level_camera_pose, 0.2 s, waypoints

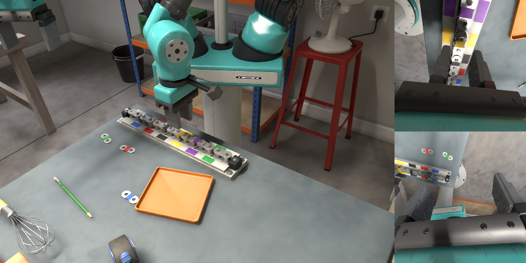R -364 228 636, 0 100 0, -98 0 21, 94. L -74 442 632, 0 100 -1, -62 -1 -78, 31. Camera 528, -4 61 79, 100 7 0
R409557409500600500402500521094 L482610408500600499438499422031

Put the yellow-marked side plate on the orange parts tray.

L482616408
